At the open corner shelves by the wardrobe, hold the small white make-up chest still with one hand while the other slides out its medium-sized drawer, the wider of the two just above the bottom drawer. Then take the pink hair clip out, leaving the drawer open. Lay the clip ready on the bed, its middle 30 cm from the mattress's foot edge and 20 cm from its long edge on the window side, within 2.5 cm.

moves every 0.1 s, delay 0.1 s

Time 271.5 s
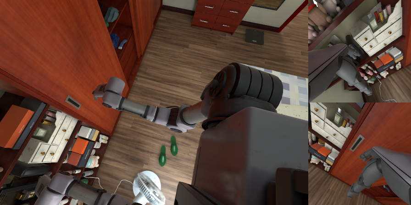C569 R432691328500600500404500528096t515488623i526605624m505606625r484606622l460602603e528649287 L385698225500600500596500472096t515512623i526395624m505394625r484394622l460398603e486642200 E426569

hold
E509499
E531496
E563492
E597488
E625485
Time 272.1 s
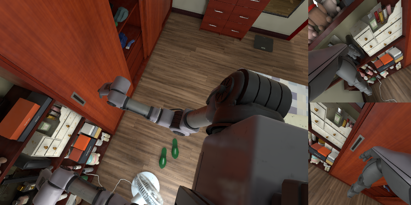C568 R447691337500600500409500542096t515488623i526605624m505606625r484606622l460602603e536650282 L384698242500600500591500458096t515512623i526395624m505394625r484394622l460398603e481642203 E435568

E643483
E646482
E638483
E617486
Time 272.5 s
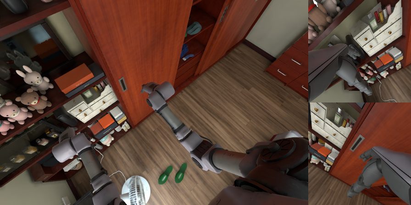C564 R504692350500600500441500581096t515488623i526605624m505606625r484606622l460602603e555651259 L403699298500600500559500419096t515512623i526395624m505394625r484394622l460398603e468643216 E464564

E585490
E549494
hold
hold
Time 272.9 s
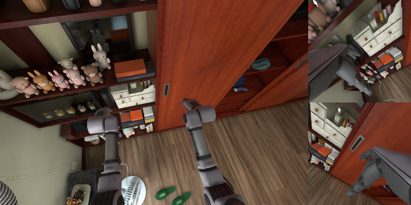C561 R552693337500600500481500598096t515488623i526605624m505606625r484606622l460602603e560651233 L439700332500600500519500402096t515512623i526395624m505394625r484394622l460398603e464644231 E489561

hold
hold
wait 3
Rr500497501
Rr502477499l503488505
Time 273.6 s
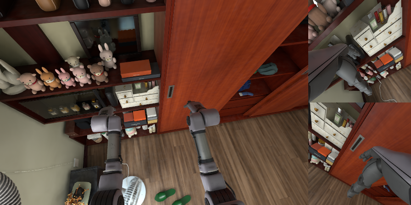C561 R554693336500600500483500598096t515488623i526605624m505606625r484606622l460602603e560651232 L441700333500600500517500402096t515512623i526395624m505394625r484394622l460398603e464644232 E490561

Rr505443480l509458503
Rr504441455l512439479
Rr502464450l509453455
Rl503481457
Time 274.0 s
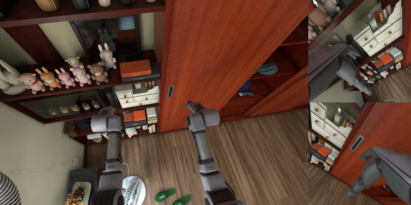C561 R554693336500600500483500598096t515488623i526605624m505606625r489541581l473539584e560651232 L441700333500600500517500402096t515512623i526395624m505394625r484394622l460398603e464644232 E490561

Rr500499489
Rr500500495l500500493
Rl500500497 Lt516492501i501491496m500488497r499487495l498493495
Lt519485501i501493497m500483495r498484494l499495496
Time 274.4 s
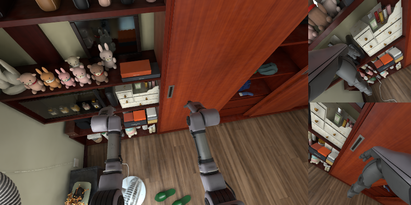C561 R554693336500600500483500598096t515488623i526605624m505606625r489540567l473537560e560651232 L441700333500600500517500402096t519510624i526393624m505391625r484390621l460397602e464644232 E490561

Rr500500499l500500499 Lt519471502i501493497m500484495r498484493l499495497
Lt517465498i501493497m500486494r498485491l499495497
Lt515469496m500489495r499486490
Lt513473493i501494496m500491496l499495496
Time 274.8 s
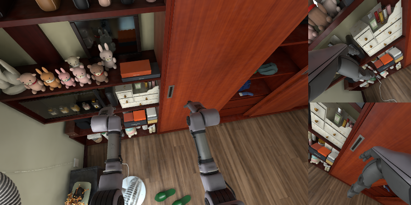C561 R554693336500600500483500598096t515488623i526605624m505606625r489540566l473538559e560651232 L441700333500600500517500402080t544473623i527385620m505370617r481368610l459391599e464644232 E490561

Lt512483493i501494496m500494498l499495495
Lt511489493i501494496m500495498l499496496
Lt511494493i501493496m500495498
Lt511496493m500495498
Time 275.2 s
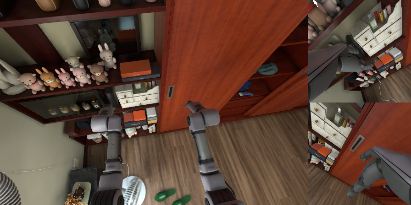C561 R554693336500600500483500598096t515488623i526605624m505606625r489540566l473538559e560651232 L441700333500600500517500402069t560455614i527381618m505362614r481364606l458386594e464644232 E490561

Lt510496493i501494496
Lt510496493i501494496
Lt509496493i501494496
Rt500502501i500498501m500498500 L500499500t509496492i501494496
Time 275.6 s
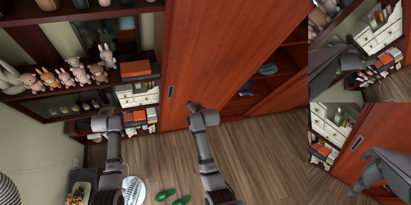C561 R554693336500600500483500598096t515488623i526605624m505606625r489540566l473538559e560651232 L441700333500600500517500402069t573450605i528374614m505359613r481364606l458386594e464644232 E490561

R499499500501498499500t500506501i499495501m500494500 L501497501500501499500t508496492i501495496
R498497500503496498500t500508501i499491501m500491500 L502493502500502499500t508496491
R495494501505493497500t500510501i499490500m500490500 L502487504501504498500t507496491
R494491501507489495500t500510500i499490500m500489500 L503481506501506496500t507495491i500497498
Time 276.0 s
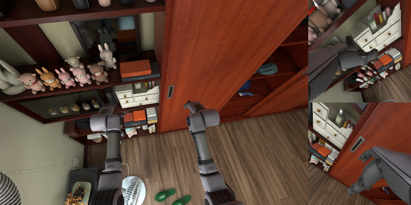C561 R553692337503600504477497597085t515497624i525595626m505597625r489540566l473538559e560652231 L442697334502600501514500401065t583445594i529371611m505359613r481364606l458386594e463644232 E490561

R493489501509486494500t500511500i499491500m500489500 L504473509501508495500t506495491
R492489501510486493500t500511500i499490500m500489500 L506468510501509494500t505495490
R492489501510485493500t500511500i499490500m500490500 L507465510502510493500t505495490
R491489501510485493500t500511500i499489500m500489500 L508464509502512493500t504496491
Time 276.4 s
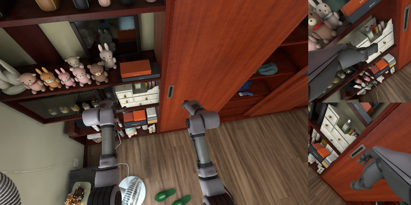C561 R551687337510598517459488591061t515509625i524584626m505585625r489540566l473538559e558652229 L444686338509600502503501400061t590440583i529368609m505359613r481364606l458386594e461643235 E490561

R492489501510485493500t500510500i499489500m500489500 L510464508503512494500t502497494
R492488501510485493500t500509500i500495500m500495500 L511465506503512495500i500501500
R493488501510486493500t500502500i500495500m500495500 L513467503504512496500
R493487501511486493500t500503500 L514470500504513496500t499499500
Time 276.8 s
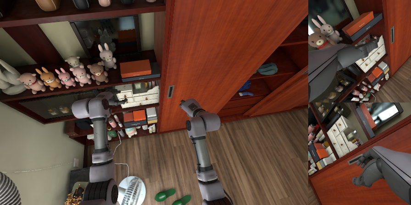C561 R547682339515592536437481575038t515521625i523573626m505574625r489540566l473538559e557653225 L449670341518598504484507402057t593436576i529369610m505359613r481364606l458386594e458640240 E490561

R493487500511486492500t500505499i500495499m500496499r500500499 L516471499505513496500
R492486500511487492500t499500500i500499500m500499500r500500499 L515472498505512497500
R493485500512488492500t500501500r500501500 L516473497505512498500
R494485500513488491500t500499500r500500501 L516474497505512498500
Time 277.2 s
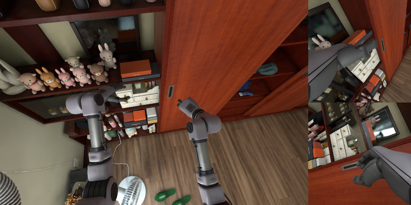C561 R544675339516583554421478558033t515522624i523570626m505571625r489540566l473538559e557653222 L456658340522597508466515407056t592435576i529369609m505359613r481364606l458386594e458639242 E490561

R493484500513489491500 L516472498505513497500
R493483500513490491500 L515473498505513497500
R494483500513490491500 L515473497505513497500
R495483500514490491500 L516474497505512497500
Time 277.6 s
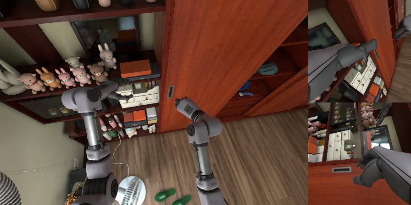C561 R541667340517568571411480540034t515522624i523571626m505571625r489540567l473538559e556653219 L463646339528596511450524417056t592435576i529369609m505359613r481364606l458386594e458637244 E490561

R494482500514491491500 L516473498505512498500
R494481500514491491500 L516473498505512498500
R494481499514491491500 L516473497505513497500
R495481499515491490500 L516473497504513497500
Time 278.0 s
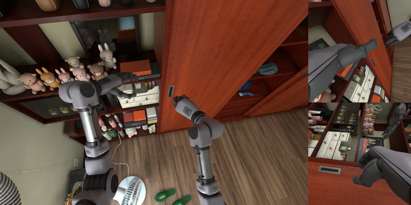C561 R539659340514549586404486524034t515522624i523571626m505571625r489540567l473538559e555653216 L470634338533594512437531429056t592435576i529369609m505359613r481364606l458386594e458634248 E490561

R495481500515492491500 L515474497504512498500
R495482501514492491500 L514476498504510498500
R496483500513492492500 L512480499504509498500
R497486500510493493500 L508486499503507498500
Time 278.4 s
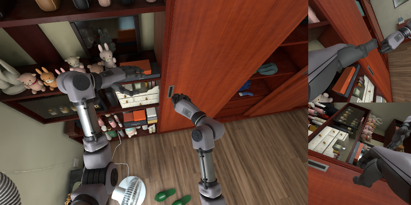C561 R536650341509529595401496511034t515522624i523571626m505571625r489540567l473538559e557654215 L476624337537592513427537442056t592435576i529369609m505359613r481364606l458386594e459630253 E490561

R498491500507495495500 L505491499502504498500
R498495500504497497500 L503495499501502499500
R499498500502499499500 L501498500500501500500
hold
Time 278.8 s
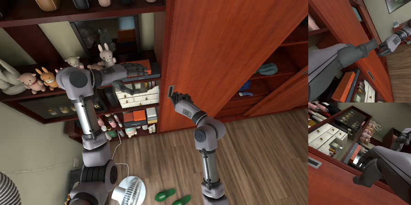C561 R536647341506521598400500506034t515522624i523571626m505571625r489540567l473538559e559654215 L478621337539591513425539446056t592435576i529369609m505359613r481364606l458386594e459629254 E490561

hold
hold
hold
R500502500 L500503500
R500506500e500506500 L500506500e500506500
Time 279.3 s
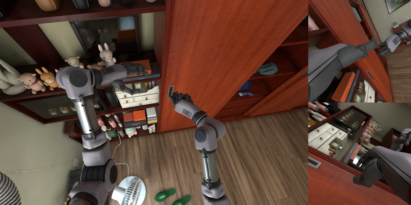C561 R536647341506521598400500506034t515522624i523571626m505571625r489540567l473538559e559654215 L478622337539591513425539446056t592435576i529369609m505359613r481364606l458386594e458629254 E490561

R500511500e500512500 L500511500e500511501
R500515500e500516500 L500514499e500515501
R500517500e500518500 L500517500e500518500
R500521500e500521499 L500521500e500521500
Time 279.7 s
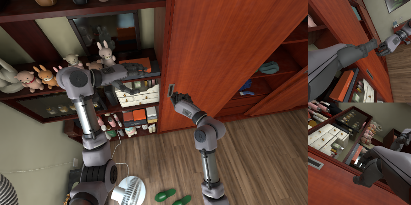C561 R536647341506521598400500506034t515522624i523571626m505571625r489540567l473538559e559653215 L478622337539591513425539446056t592435576i529369609m505359613r481364606l458386594e458628254 E490561

R500525500e501522499 L500525500e500523499
R500525500e501521499 L500525500e500522498
R500524500e501521499 L500525500e500522499
R500521500e500521499 L500521500e500521500
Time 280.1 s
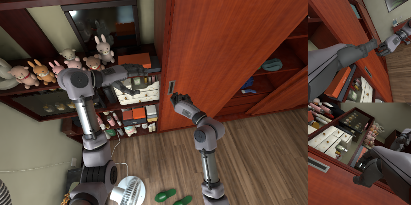C561 R536649341506521598400500506034t515522624i523571626m505571625r489540567l473538559e559654215 L478623337539591513425539446056t592435576i529369609m505359613r481364606l458386594e458629253 E490561

R500521500e500522500 L500521500e500521500
R500520500e500521500 L500520500e500520501
R500521500e500521500 L500521500e500521500
R500520500e500521500 L500520500e500521500
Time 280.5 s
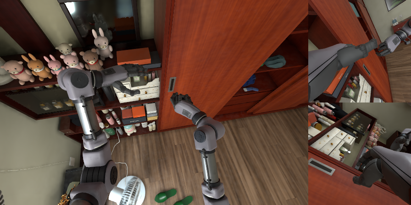C561 R536649341506521598400500506034t515522624i523571626m505571625r489540567l473538559e559654215 L478623337539591513425539446056t592435576i529369609m505359613r481364606l458386594e458629253 E490561

R500521500e500521500 L500521500e500521500
R500520500e500521500 L500520500e500520500
R500522500e500521499 L500521500e500521500
R500521500e500521500 L500521500e500521500
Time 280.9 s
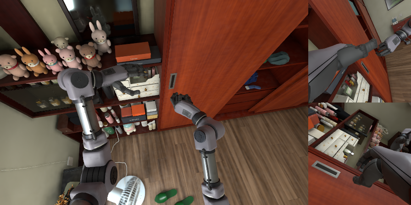C561 R536649341506521598400500506034t515522624i523571626m505571625r489540567l473538559e559654215 L478623337539591513425539446056t592435576i529369609m505359613r481364606l458386594e458629253 E490561

R500520500e500521500 L500520500e500521500
R500521500e500521500 L500521500e500521500
R500521500e500521500 L500521500e500521500
R500520500e500521500 L500521500e500521500
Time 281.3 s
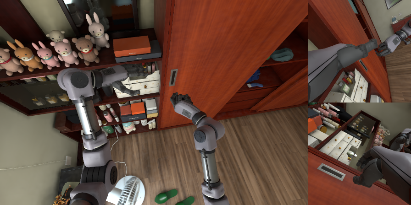C561 R536649341506521598400500506034t515522624i523571626m505571625r489540567l473538559e559654215 L478623337539591513425539446056t592435576i529369609m505359613r481364606l458386594e458629253 E490561

R500521500e500521500 L500521500e500521500
R500521500e500521500 L500521500e500521500
R500522500e500522499 L500522500e500522500
R500520500e500521500 L500520500e500520501
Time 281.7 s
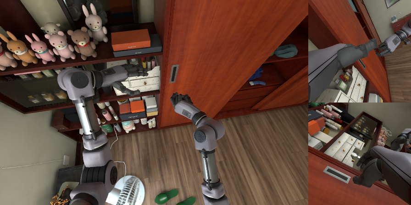C561 R536649341506521598400500506034t515522624i523571626m505571625r489540567l473538559e559654215 L478623337539591513425539446056t592435576i529369609m505359613r481364606l458386594e458629253 E490561

R500521500e500521500 L500521500e500521500
R500521500e500520500 L500521500e500520500
R500520500e500521500 L500520500e500520500
R500520500e500521500 L500520500e500520500
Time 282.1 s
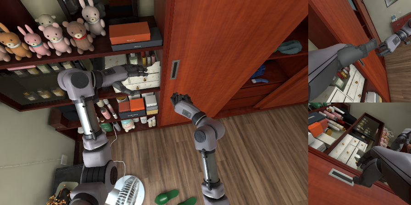C561 R536649341506521598400500506034t515522624i523571626m505571625r489540567l473538559e559654215 L478623337539591513425539446056t592435576i529369609m505359613r481364606l458386594e458629253 E490561

R500520500e500521500 L500520500e500520500
R500522500e500521500 L500521500e500521500
R500520500e500521500 L500520500e500520501
R500520500e500521500 L500520500e500520500
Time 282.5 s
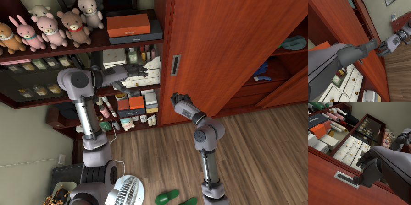C561 R536649341506521598400500506034t515522624i523571626m505571625r489540567l473538559e559653215 L478623337539591513425539446056t592435576i529369609m505359613r481364606l458386594e458628253 E490561

R500520500e500521500 L500521500e500521500
R500520500e500521500 L500520500e500520500
R500519500e500521500 L500519500e500520501
R500515500e499520501 L500515500e500518502
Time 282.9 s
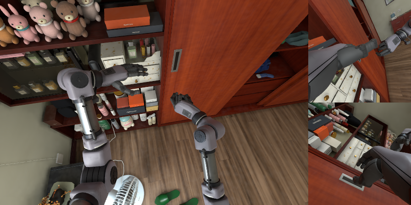C561 R536648341506521598400500506034t515522624i523571626m505571625r489540567l473538559e559654215 L478623337539591513425539446056t592435576i529369609m505359613r481364606l458386594e458629254 E490561

R500511500e499516501 L500511500e500514502
R500507500e499510500 L500507500e500509501
R500503500
hold
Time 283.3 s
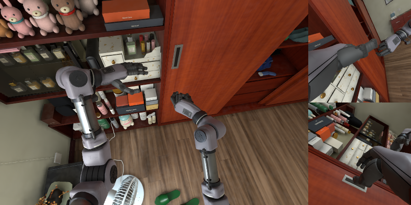C561 R536647341506521598400500506034t515522624i523571626m505571625r489540567l473538559e559653216 L478621337539591513425539446056t592435576i529369609m505359613r481364606l458386594e458628254 E490561

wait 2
R500501500 B500500501
B505500509
L500501500 B513501525
B521503544
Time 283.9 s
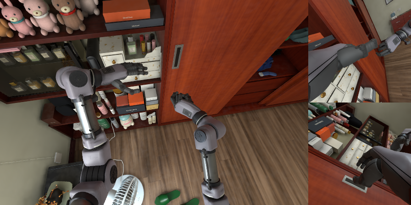C561 R536647341506521598400500506034t515522624i523571626m505571625r489540567l473538559e558653217 L478622336539591512425539446056t592435576i529369609m505359613r481364606l458386594e457629255 E490561

B527504556
B530504560
B528503556
B521502543
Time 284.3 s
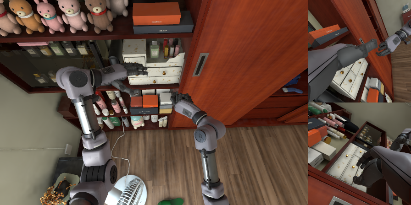C561 R536647341506521598400500506034t515522624i523571626m505571625r489540567l473538559e558654218 L478621337539591513425539446056t592435576i529369609m505359613r481364606l458386594e457629254 E490561

B512502524
hold
hold
hold
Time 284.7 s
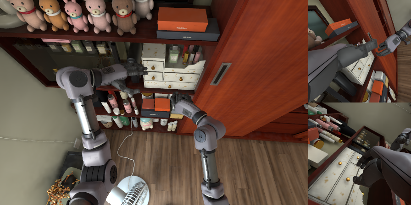C561 R535647341506521598400500506034t515522624i523571626m505571625r489540567l473538559e559654215 L478621337539591513425539446056t592435576i529369609m505359613r481364606l458386594e459629254 E490561

hold
hold
hold
hold
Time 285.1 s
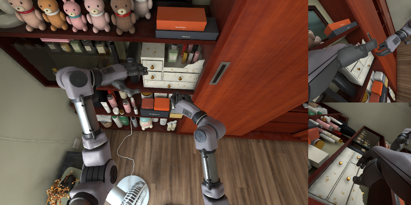C561 R536647341506521598400500506034t515522624i523571626m505571625r489540567l473538559e559654215 L478622337539591513425539446056t592435576i529369609m505359613r481364606l458386594e458629254 E490561

R500500504 L502500505
R500501509 L504500512
R501502518 L508501523
R502503524 L511501532
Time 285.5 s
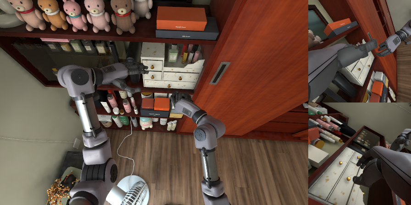C561 R536648343506521598400500506034t515522624i523571626m505571625r489540567l473538559e560653219 L479622340539591512425539446056t592435576i529369609m505359613r481364606l458386594e459626257 E490561

R502504529 L513501538
R502504530 L514500541
R502504529 L514501539
R502504526 L513501536
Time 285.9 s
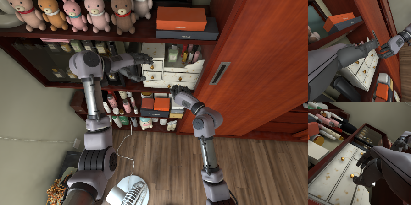C561 R536649356506521598400500506034t515522624i523571626m505571625r489540567l473538559e562652231 L485622356539591512425539446056t592435576i529369609m505359613r481364606l458386594e459613266 E490561

R501503519500501500500 L510501527
R500502512 L506500517
R500501505 L502500507
hold
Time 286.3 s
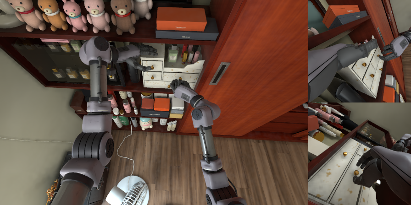C561 R537650363506521598400500507034t515522624i523571626m505571625r489540567l473538559e562651236 L488622366539591512425539446056t592435576i529369609m505359613r481364606l458386594e459604271 E490561

hold
R500500500
Rt500501500i500497500m500498500 L500501500
R500501503t500505500i499494500m500495500 L500506500
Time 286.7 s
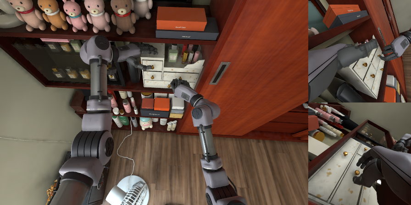C561 R537650363506521598400500507033t515522624i523570626m505571625r489540567l473538559e562651236 L488623366539591513425539446056t592435576i529369609m505359613r481364606l458386594e459604271 E490561

R500501505i499494500m500495500 L500510500
R501501508t500504500i499493500m500495500 L500513499
R501501509t500504500i499493499m500495500 L500515499
R501501508i499493499m500495500 L499516499
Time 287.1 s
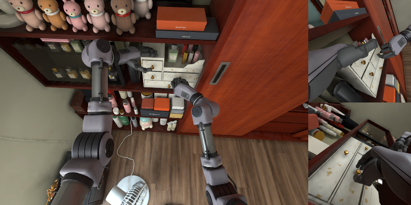C561 R537651366506521598400500507020t515528624i522561626m505564625r489540567l473538559e562650239 L488628366539591513425539446057t592435576i529369609m505358612r481364606l458386594e459606270 E490561

R500500506t500504500i499494500m500495500 L499515499i500500501m500502501
Rt500504500i500501500m500501500 L499517499i499504504m500505503r500502502l501503504
R501500501t500504500i500501500m500502500 L499518499m500507505r500504504l501504504
Rt500504500 Li499510508m500511508r501508507l501504504
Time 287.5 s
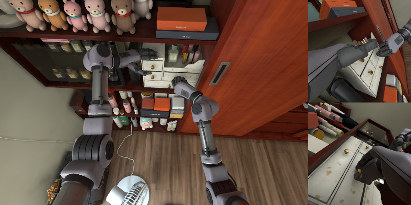C561 R537651368506521598400500506013t515533624i522560626m505562625r489540567l473538559e562649240 L488630366541590516426543449060t592435576i529366607m505355609r481361604l457383592e458608269 E490561

Rt500504500 L499515497i499511509m500515511r501509508l501505505
Rt500502500 Li499509507r501510509l501506506
Rt501513495i499492497m500493497r500500498l500500499 Li499507505m500515510r501512509l502508507
Rt503526489i499484494m500486494r500500497l500500497 L499516496i499505504m500515510
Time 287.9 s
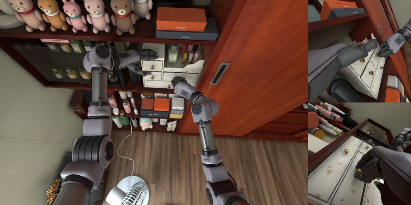C561 R537651368506521598400500506010t515535624i522560625m505562625r489540566l473538559e562649240 L488629367542589518426545449057t592435576i529368609m505357611r481364606l457385594e458609269 E490561

Rt505535481i498479491m500482491r500500497 Li500504503m500515510r501508506l501505504
Rr500500497l500500498 Lr501507505l500501500
Rm500485493r500500497l500500498 Li500502501r501506504l499496496
Rm500486494r500500497l500500498 Lm500514509r501505503
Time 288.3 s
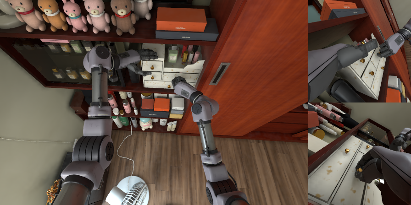C561 R537651368506521598400500506005t515537623i521557625m505559623r489540562l473538556e562649240 L488629367542589518426545449057t592435576i529367608m505358612r481364606l457385594e458609269 E490561

R499499493r500500497l500500498 Li500504503l499496496
R499499488 Li499506505m500514510r501507505l499496496
R498499481r500501497l500501498 Li499509507r501509507l499496496
R498499476 Lr501509508
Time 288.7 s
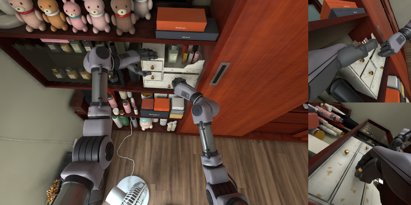C561 R537651365506521598400500506006t515537623i521557625m505559623r489540559l473538554e562650237 L488630366542589517427545449059t592435576i529366607m505356610r481362604l456381589e458609269 E490561

R498499473 Li499510508r501508507l501503503
R498499473r500501499l500501498 Li499510508r501507507l501505506
R498499474 Li499512509m500515510r501509508l501505505
R498499474 Li499508506r501510509l501504504
